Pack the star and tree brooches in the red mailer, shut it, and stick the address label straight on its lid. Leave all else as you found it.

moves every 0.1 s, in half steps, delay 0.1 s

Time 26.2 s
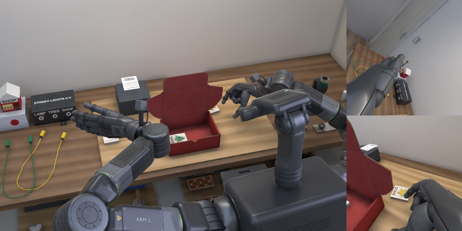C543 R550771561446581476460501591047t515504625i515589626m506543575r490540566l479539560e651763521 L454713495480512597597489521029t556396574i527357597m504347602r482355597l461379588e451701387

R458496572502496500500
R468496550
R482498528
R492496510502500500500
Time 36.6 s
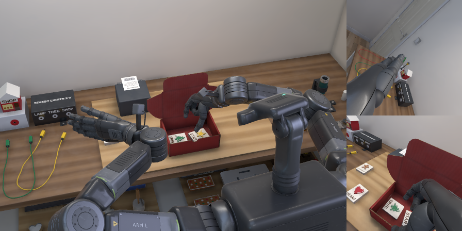C543 R514756518466593483456501590039t515510625i515583626m506543574r490540566l479539560e611743519 L450713486480512597597490521029t556396574i527357597m504347602r482355597l461379588e447702377

B457540500
B456542500
B459539499
B463535499
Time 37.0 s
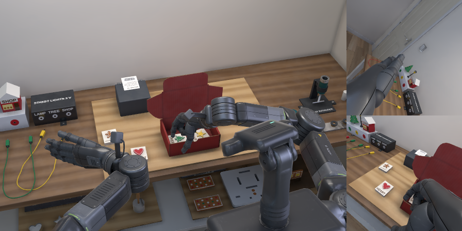C543 R502756494467593483456500590039t515510625i515583626m506543574r490540566l479539560e601744496 L438713462480512597597489521029t556396574i527357597m504347602r482355597l461379588e436701355

B471527500
B481518500
B491508500
hold
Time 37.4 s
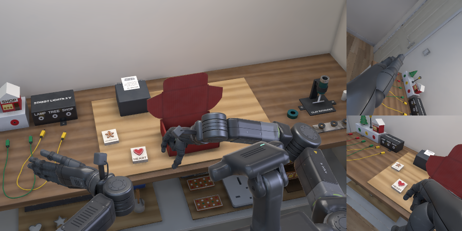C543 R497756482467593484456500590039t515510625i515583626m506543574r490540566l479539560e596744485 L434713450480512597597489521029t556396574i527357597m504347602r482355597l461379588e431700344

hold
hold
hold
hold
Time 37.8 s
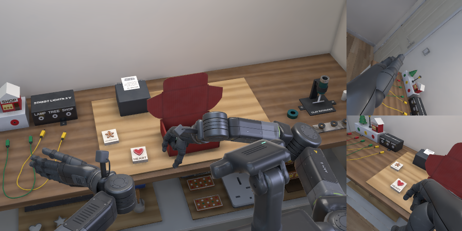C543 R498756483467593483456500590039t515510625i515583626m506543574r490540566l479539560e596744485 L434713452480512597597489521029t556396574i527357597m504347602r482355597l461379588e431701344

hold
hold
hold
Rt503502500i500503500
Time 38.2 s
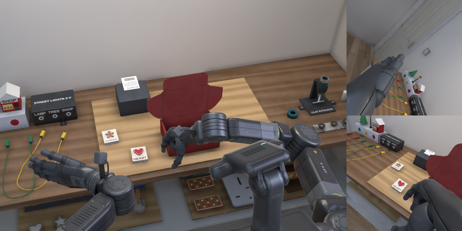C543 R497756483467593483456500590039t515510625i515583626m506543574r490540566l479539560e596744485 L434713451480512597597489521029t556396574i527357597m504347602r482355597l461379588e431701344

Rt527517499i501515498m499502514r500501503l500500501
Rt550540488i505538490m498525543r499506530l500500513
Rt551562470i508549478m497575546r494544554l493518538
Rt523571456i509540477m499605512r489589538l483560539
